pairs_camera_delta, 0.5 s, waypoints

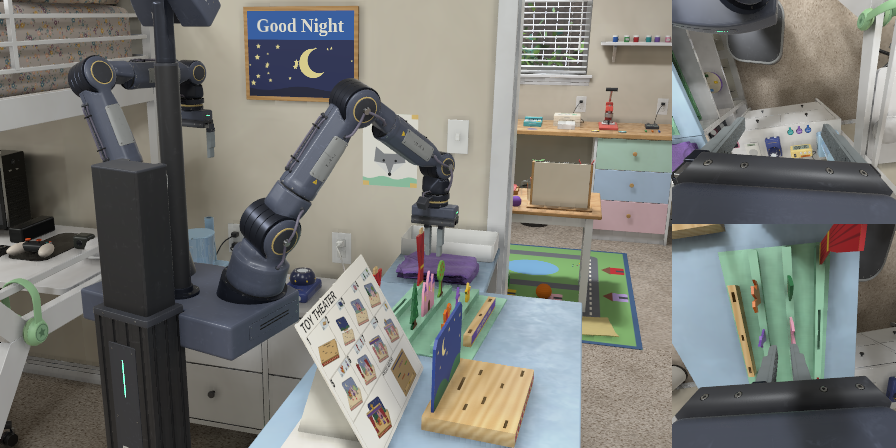R 250 68 1914, 0 96 26, -92 -10 38, 18. L -406 -208 2151, 0 96 27, -86 -14 50, 110. Base. Camera 789, 0 -96 -27

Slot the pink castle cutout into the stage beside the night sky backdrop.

R: position x=-5 y=+29 z=+48 rotation rx=+0.2 ry=+0.0 rz=+0.0 | L: position x=+0 y=+0 z=+0 rotation rx=+0.0 ry=+0.0 rz=-0.1 | base forward=+0 left=+0 turn_left=+0.0
